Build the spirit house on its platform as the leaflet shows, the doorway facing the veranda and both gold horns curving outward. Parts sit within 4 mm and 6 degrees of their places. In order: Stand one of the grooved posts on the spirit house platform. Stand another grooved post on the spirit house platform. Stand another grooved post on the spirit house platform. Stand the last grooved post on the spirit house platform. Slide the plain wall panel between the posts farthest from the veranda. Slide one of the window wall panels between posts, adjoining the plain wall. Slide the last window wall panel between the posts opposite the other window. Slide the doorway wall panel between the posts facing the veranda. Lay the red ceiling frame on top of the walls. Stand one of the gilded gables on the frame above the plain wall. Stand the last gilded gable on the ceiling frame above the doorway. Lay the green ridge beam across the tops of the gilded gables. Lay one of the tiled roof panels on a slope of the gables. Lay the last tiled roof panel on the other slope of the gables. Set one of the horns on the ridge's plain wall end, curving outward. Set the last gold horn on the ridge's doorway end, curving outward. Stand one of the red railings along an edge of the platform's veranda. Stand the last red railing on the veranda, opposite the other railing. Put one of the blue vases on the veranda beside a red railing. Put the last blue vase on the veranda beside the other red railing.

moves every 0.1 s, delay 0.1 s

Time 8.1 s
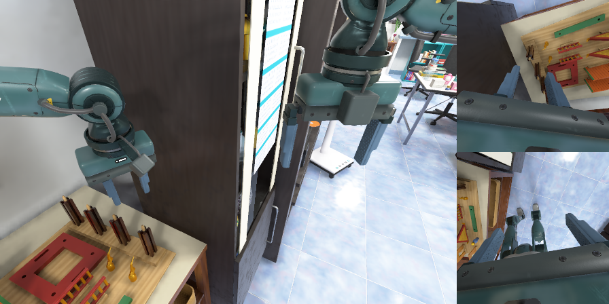C534 R539554321500600500600500505110e606511289 L452583329493599510419500441045e395513283 E497534

hold
hold
E513504
E539511
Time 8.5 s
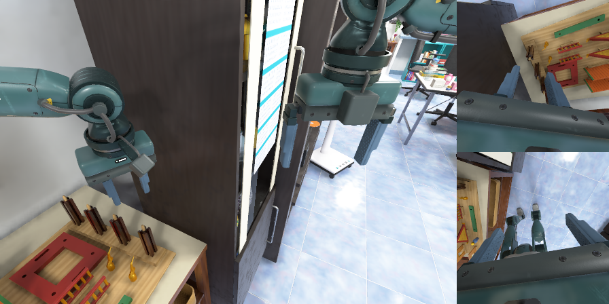C535 R540554320500600500600500504110e607511288 L453583329493599510419500442045e396513284 E498535

E574520
E607529
E629535
E636538
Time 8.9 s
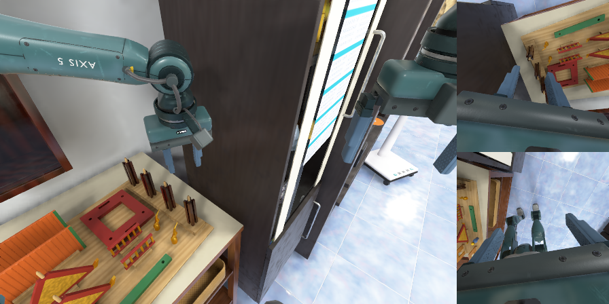C540 R570552301500600500594500467110e621509247 L493581341497599512403500476045e423511319 E519540

E627535
E603529
E567518
hold
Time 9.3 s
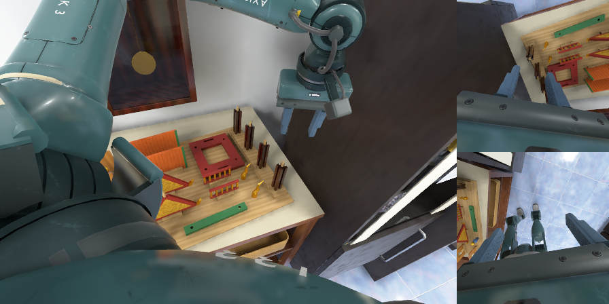C548 R595550263500600500569500428110e615507192 L544579334503599512403500522045e472509347 E546548

hold
hold
hold
hold
hold
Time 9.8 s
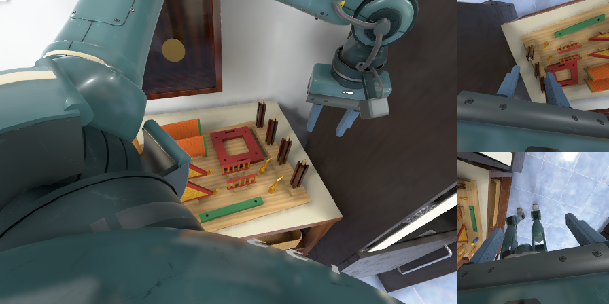C549 R596550259500600500566500425110e613506187 L549579332503599512404500527045e478508348 E549549

L503510503501496500500
L506521506502491500500
L509530510503486499500
L510535512504483499500
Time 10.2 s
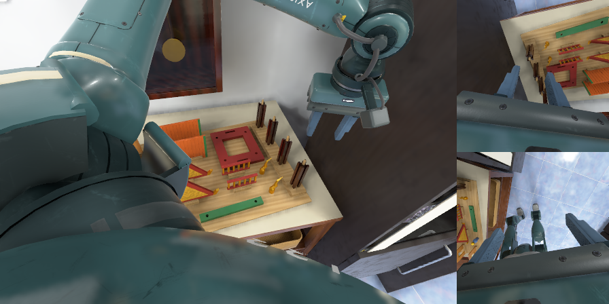C549 R596550259500600500566500425110e613506187 L551586334502599515401500516045e482511348 E549549

L511541514504481499500
L511545515504480500500e527516498
L510544515505481500500
L508539513505483500500
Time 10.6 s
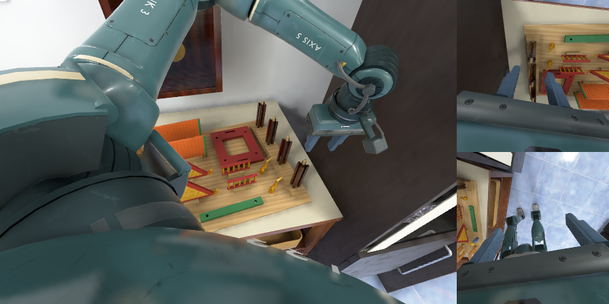C549 R596549259500600500566500425110e613506187 L555604340497598521401499488045e493517348 E549549

L505533510504485500500
L503529509503488500500e511521501
L501524507501492500500e505522503
L500518505e501517503
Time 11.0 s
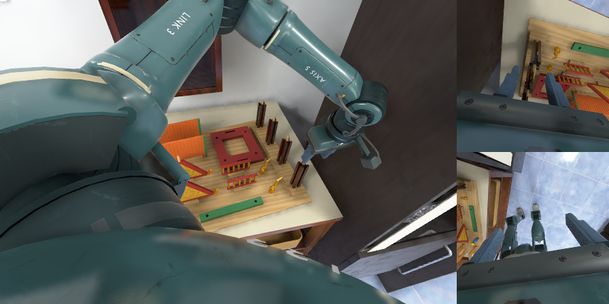C549 R596550259500600500566500425110e613506187 L557616344492597524404499470045e499526348 E549549

L499510503e499509502
L500503501501500499500
hold
L500500500500500500500
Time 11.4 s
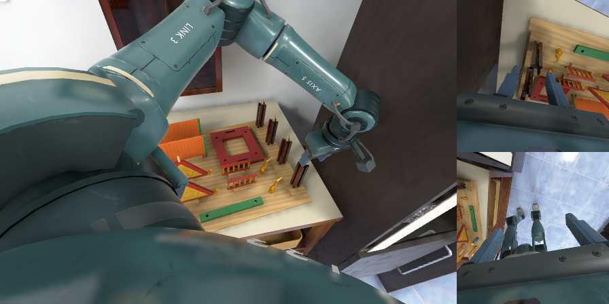C549 R596550259500600500566500425110e613506187 L557619345492597525405500469045e498529348 E549549

hold
hold
L496505500
L493512501499501501500
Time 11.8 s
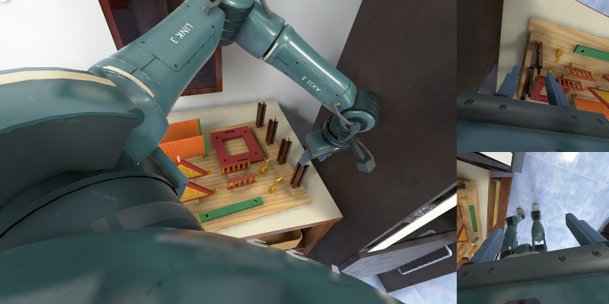C549 R596550259500600500566500425110e613506187 L556619345492597524405500470045e498529348 E549549

L493519503
L497522505
L498523506
L498523506
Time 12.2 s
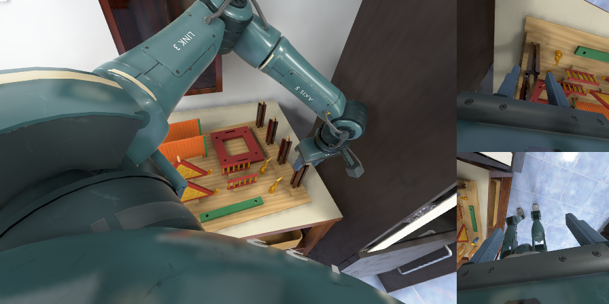C549 R596550259500600500566500425110e613506187 L554628347491597524405499470045e499534349 E549549

L498520505e498519502
L499515503500500500460e497517502
L499509502500500500460e499510501
L500504501500500500460e500503500
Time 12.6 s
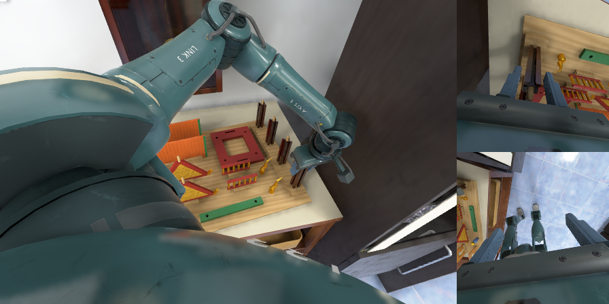C549 R596550259500600500566500425110e613506186 L554635348491597523405499470031e498540349 E549549

hold
hold
hold
L500494500
L499485500
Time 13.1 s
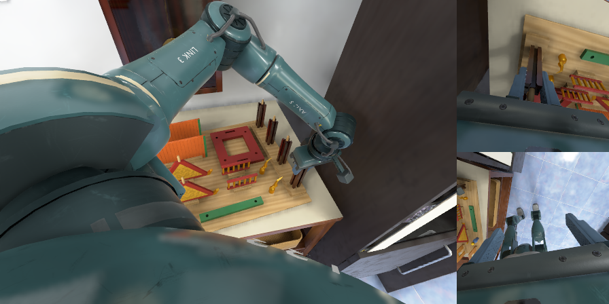C549 R596549259500600500566500425110e613506187 L554635348491597524405499470024e498540349 E549549

L498474500500498500500
L496467500500496500500
L491461500500494500500
L484457500500492500500
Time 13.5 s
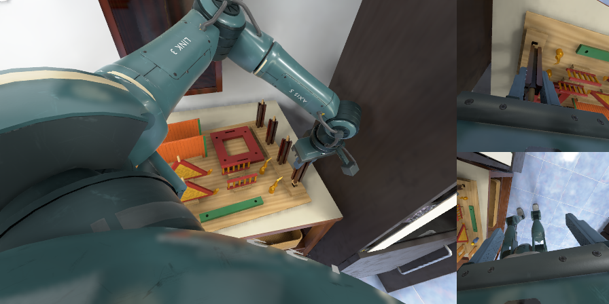C549 R596549259500600500566500425110e613506187 L553623348491597523406499467023e493533351 E549549

L473458500500491500500
L464462500500490501500
L455466500500489501500
L447470500500488501500e447485503
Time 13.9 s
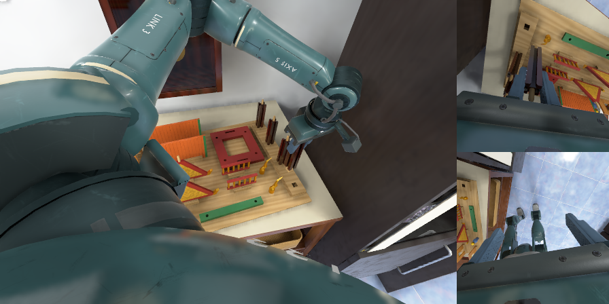C549 R596549259500600500566500425110e613506187 L541607348488597522411499455023e478524353 E549549

L439476501500487500500e439491500
L435481501500487501500
L432487500499487501500e428517492
L432492500500487501500e426528486
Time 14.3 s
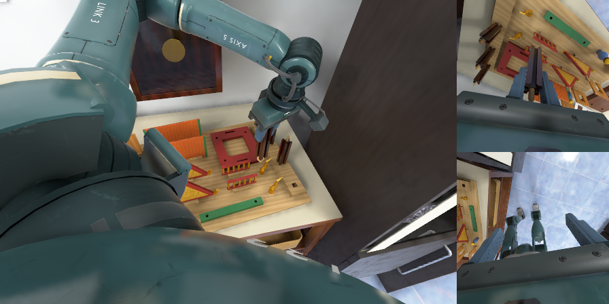C549 R596550259500600500566500425110e613507187 L516597348485597520420500440023e450525352 E549549

L430496500500487501500
L430498500500487501500
L431500500500487501500
L432501500500487501500
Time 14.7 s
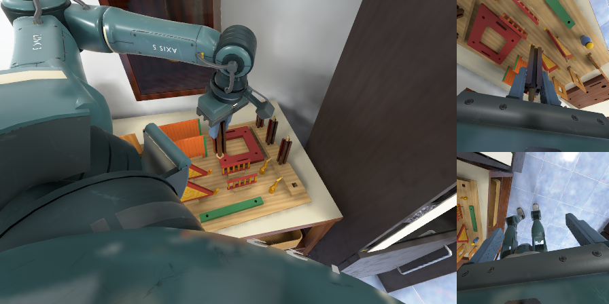C549 R596550259500600500566500425110e613506187 L487595347482597516433500426023e420541339 E549549

L431501499500487501500e445532441
L430501499500487501500e451514435
L430501500500487502500e458496434
L430500500500487501500e465480432
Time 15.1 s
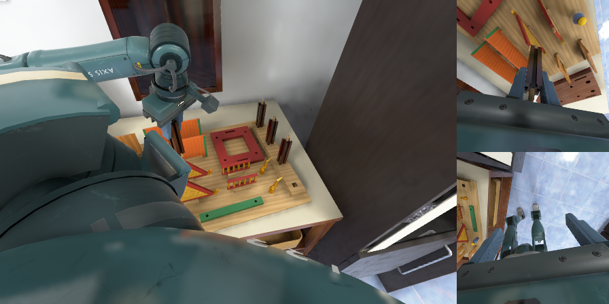C549 R596549259500600500566500425110e613506187 L459595347479597512448500415023e399549312 E549549

L430500500500488501500e474471435
L430499500501488501500
L431499500501487501500
L431500500500487501500e495497454
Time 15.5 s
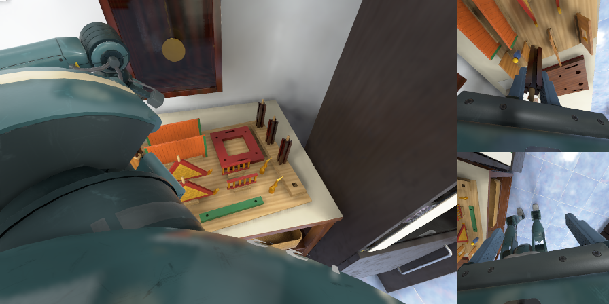C549 R596549259500600500566500425110e613506187 L431595347476597509464500407023e391540286 E549549

L432500500500488501500e498500463
L435500499500488500500e500502471
L451500499500491500500
L468500499500494501500
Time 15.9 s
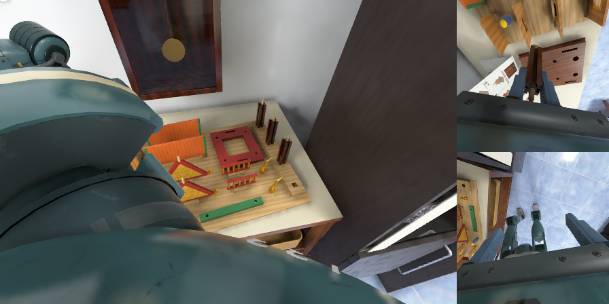C549 R596550259500600500566500425110e613506187 L404595346476597504481499402023e390541274 E549549

L477501500500496501500e501479497
L479501500500496501500e504449502
L479501500501496500500e510430508
L477501500501495500500e512441509
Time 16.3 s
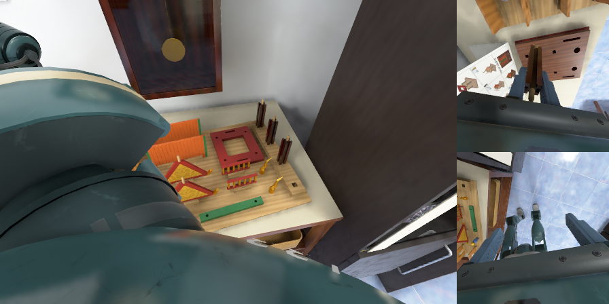C549 R596549259500600500566500425110e613506187 L394595346474597502487499401023e392523274 E549549

L461503500501493500500e507473506
L444507500500490500500
L436513499500488500500
L437518499500488500500
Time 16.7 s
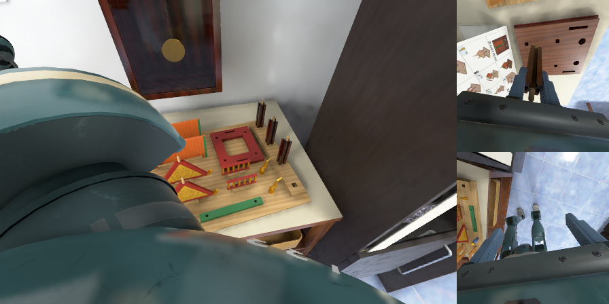C549 R596550259500600500566500425110e613506187 L375598346475597500499500400023e393519277 E549549

L441524499500488501500
L445529499500488501500e495529519
L451531499500489501500
L458532499500490501500
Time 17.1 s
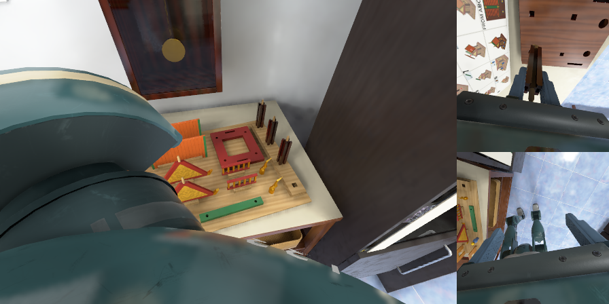C549 R596550259500600500566500425110e613506187 L351608345475597495517500401023e391529285 E549549

L469531500500492501500
L479530501500493501500
L489526501500495501500
L496521501
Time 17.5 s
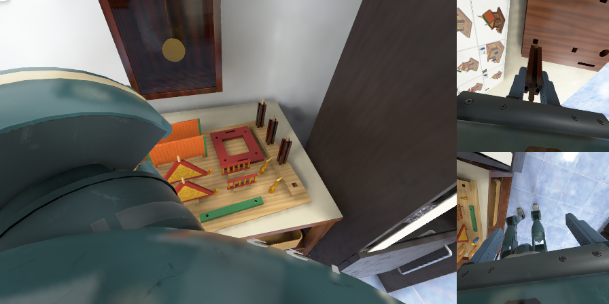C549 R596549259500600500566500425110e613506186 L339621345475597492528500404023e392540293 E549549

L500513500
hold
hold
hold
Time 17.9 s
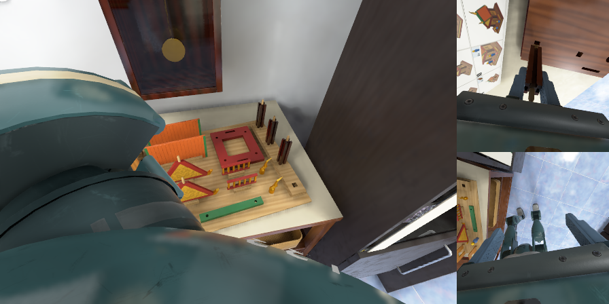C549 R596550259500600500566500425110e613506187 L338625345475596492529500404023e392542294 E549549

L500500500
L500502499
L500504499500500499500
L500506499
L501506499500500499500
